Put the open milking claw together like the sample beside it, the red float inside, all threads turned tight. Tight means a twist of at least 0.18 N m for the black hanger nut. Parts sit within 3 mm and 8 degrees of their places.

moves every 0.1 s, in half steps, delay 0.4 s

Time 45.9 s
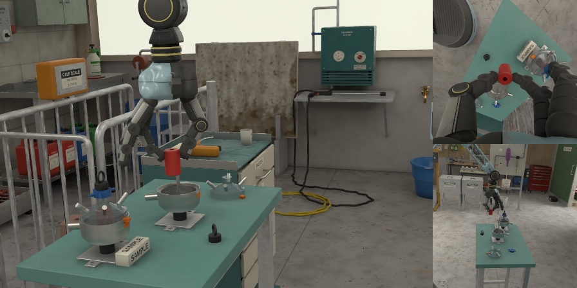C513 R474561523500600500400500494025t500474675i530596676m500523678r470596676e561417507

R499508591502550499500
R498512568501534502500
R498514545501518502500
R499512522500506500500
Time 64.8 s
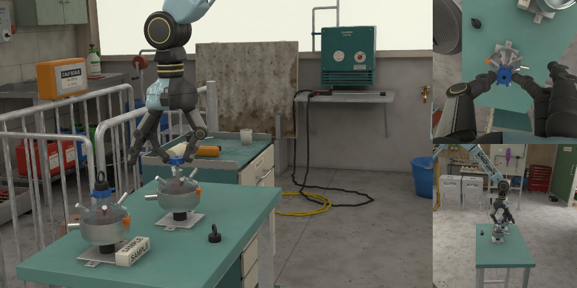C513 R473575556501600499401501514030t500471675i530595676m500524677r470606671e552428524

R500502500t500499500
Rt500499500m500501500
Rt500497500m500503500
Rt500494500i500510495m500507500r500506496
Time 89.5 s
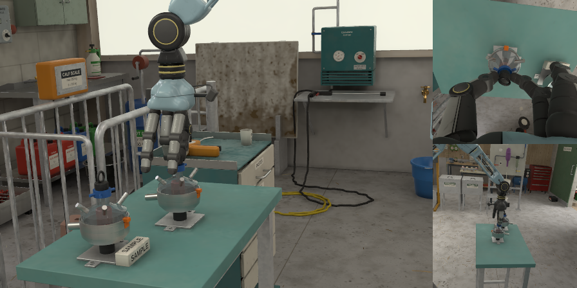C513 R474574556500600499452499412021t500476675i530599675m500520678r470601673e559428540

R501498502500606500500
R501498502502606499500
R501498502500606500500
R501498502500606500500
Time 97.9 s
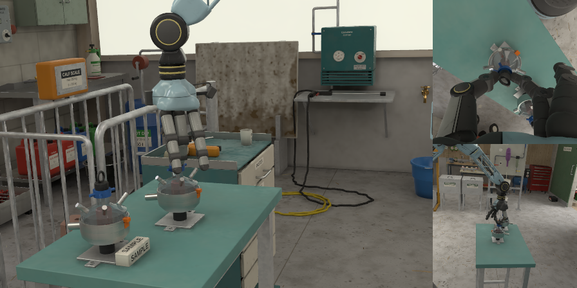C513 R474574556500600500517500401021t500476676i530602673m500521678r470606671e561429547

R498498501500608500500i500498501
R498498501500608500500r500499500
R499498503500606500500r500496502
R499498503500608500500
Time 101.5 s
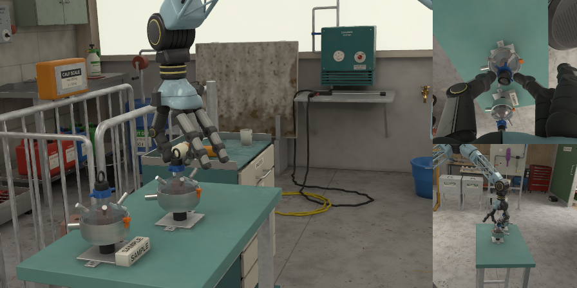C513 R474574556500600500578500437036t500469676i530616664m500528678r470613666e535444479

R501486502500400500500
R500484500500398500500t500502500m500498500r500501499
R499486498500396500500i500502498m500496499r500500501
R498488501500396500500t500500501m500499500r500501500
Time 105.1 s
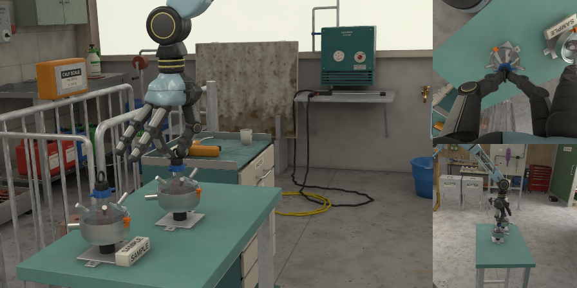C513 R473571556500600500410500456004t500488676i530620661m500515678r470625656e557425531

R500498500500604500500i500495503r500492506
R500498500500604500500i500496502r500492506
R500498500500604500500i500496502r500492505
R500498500500604500500i500492504r500492505
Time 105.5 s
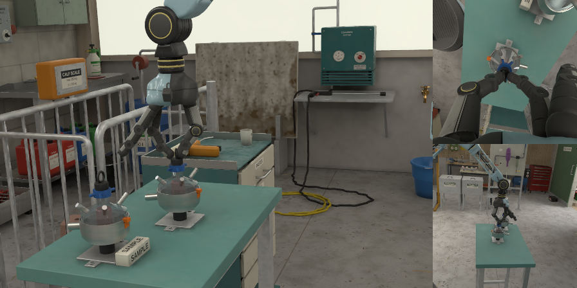C513 R473571556500600500407500536004t500488676i530612667m500515678r470616664e554425522

R500498500500604500500i500492505r500492505
R500498500500604500500i500492505r500492505
R500498500500596500500i500493503r500493504
R500498500500586500500i500497501r500496502
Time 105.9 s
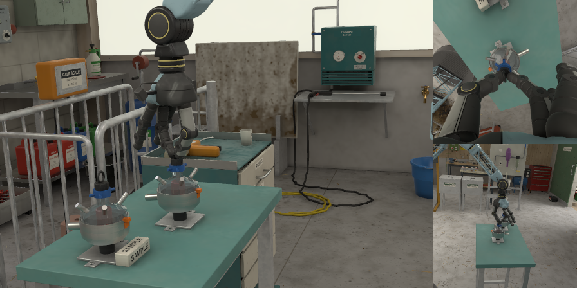C513 R474571556500600500447500585004t500488676i530606670m500514678r470607670e551426514

R500498500500578500500i500498501
R500498500500576500500i500498501r500498500
R500498500500576500500
R500498500500576500500r500497501
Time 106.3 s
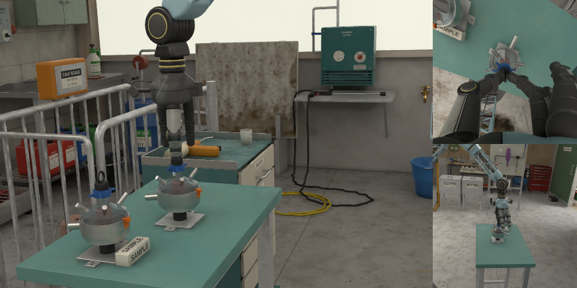C513 R474571556500600500512500599004t500488676i530597675m500514678r470599675e548428505

R500498500500576500500
R500498500500576500500
R500498500500578500500
R500498500500578500500
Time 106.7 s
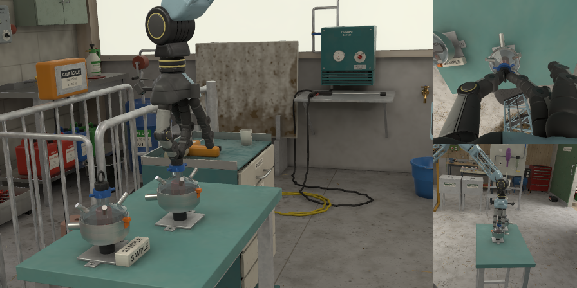C513 R474571556500600500561500579004t500487676i530595676m500514678r470596675e545430499

R500498500500578500500
R501498502498576501500i500499500e486520464
R501498502498564501500t500514493i500505497m500474487r500505498
R501498502500550500500t500502497i500517491m500489494r500518490
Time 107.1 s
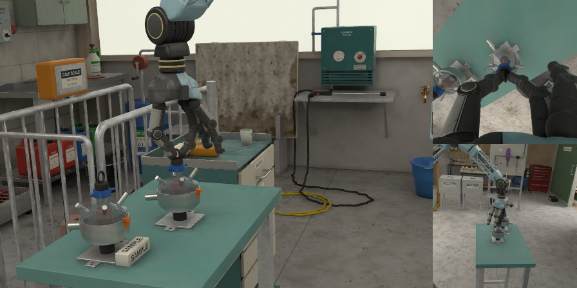C513 R474571556500600500593500536003t500488676i530595676m500514678r470595676e542434491

R500498504501530502500t500492500i500522487m500503499r500519489
Rt500491500m500506500r500516490
Rt500492500i500514489m500506500r500515489
Rt500494500i500510492r500511491
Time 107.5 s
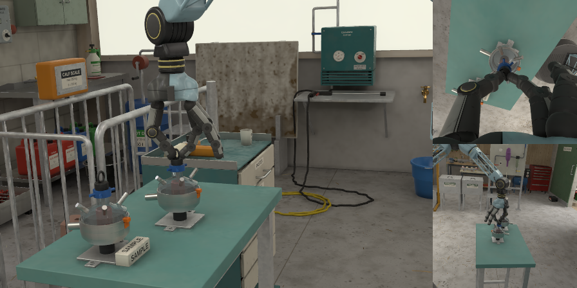C513 R474571555501600500600499492005t500486676i530601673m500515678r470602673e539438485

Rt500498500m500501500
R502500499
Rt500501500r500503497
R502500499
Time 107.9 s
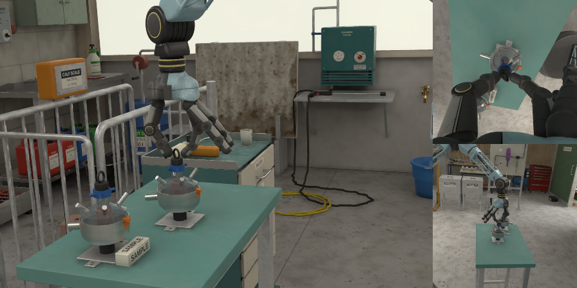C513 R474571556500600500599500487021t500477676i530622659m500521678r470623659e539438485

R502500499
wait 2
R500490500t500497500m500503500
R500480500t500493500m500507500
R500460500
R500442500
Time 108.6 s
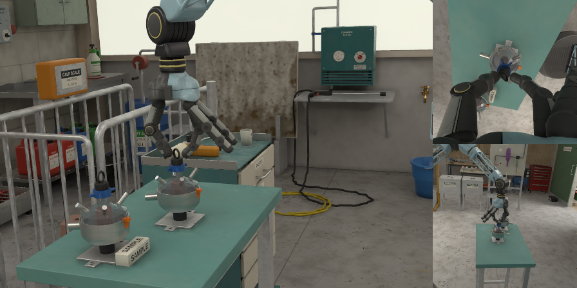C513 R474571556500600500599500487021t500477676i530625657m500521678r470622659e540437485

R500422500
R502412499
R502416499
R501430502499502498500
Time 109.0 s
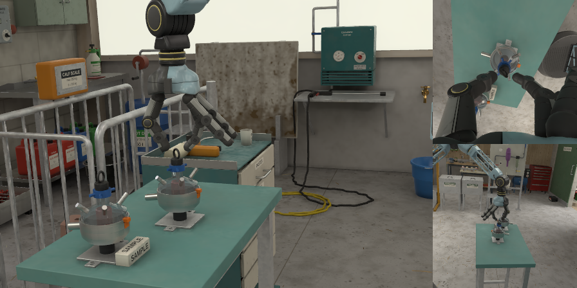C513 R474561556500600500599500487034t500471676i530625657m500527678r470622659e542434484

R500452500
R498470501
R500486500
hold
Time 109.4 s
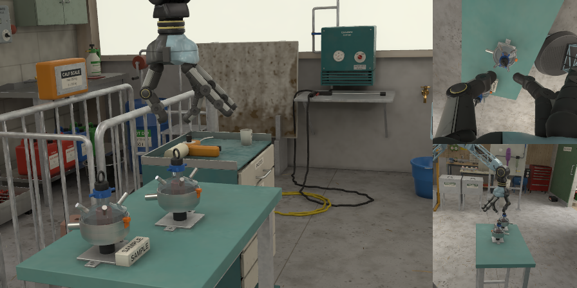C513 R474547556500600500599500487034t500470676i530625657m500528678r470622659e549428483

hold
hold
hold
hold
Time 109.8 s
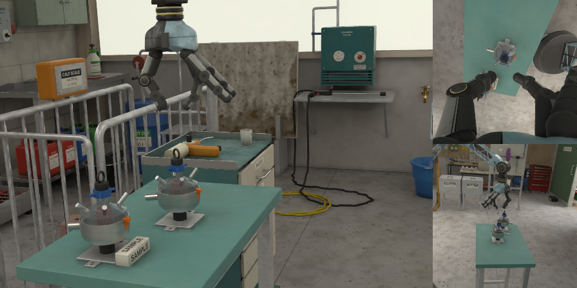C513 R474543556500600500599500486034t500470676i530625657m500528678r470622659e550426483

R498500501
hold
hold
hold
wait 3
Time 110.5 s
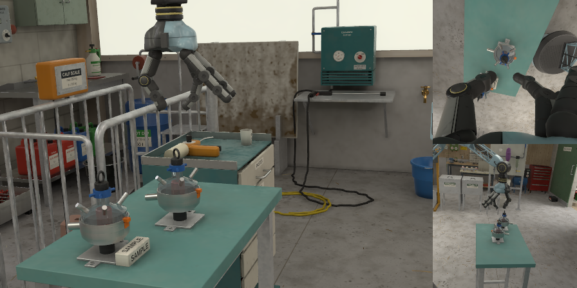C513 R474543556500600500599500486034t500470676i530625657m500528678r470622659e550427483

hold
hold
hold
hold
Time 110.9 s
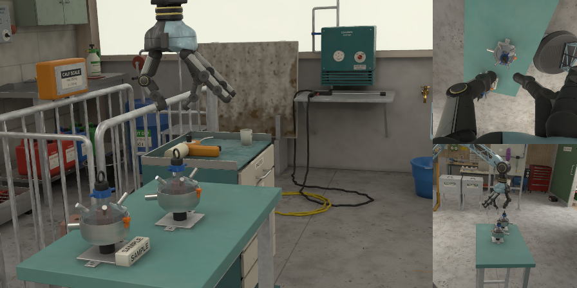C513 R474543556500600500599500486034t500470676i530625657m500528678r470622659e550427483

hold
hold
hold
hold
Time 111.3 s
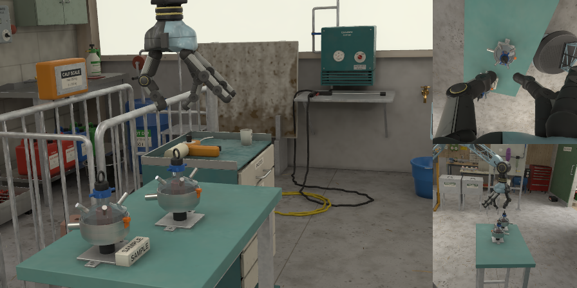C513 R474543556500600500599500486034t500470676i530625657m500528678r470622659e550427483

done
